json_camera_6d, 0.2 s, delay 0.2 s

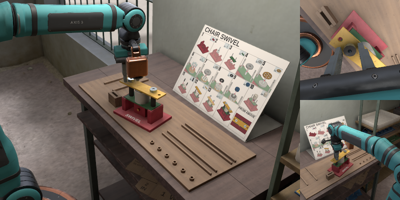R -67 -81 1301, 0 85 52, 97 -12 20, 34. Camera 757, 0 -86 -52
{"arm": {"position": [-0.067, -0.081, 1.301], "rotation": [-0.235, -0.509, 0.828, 0.972, -0.119, 0.202], "gripper": 0.034}}

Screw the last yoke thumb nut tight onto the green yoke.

{"arm": {"position": [-0.068, -0.081, 1.301], "rotation": [-0.943, -0.177, 0.283, 0.334, -0.492, 0.804], "gripper": 0.034}}
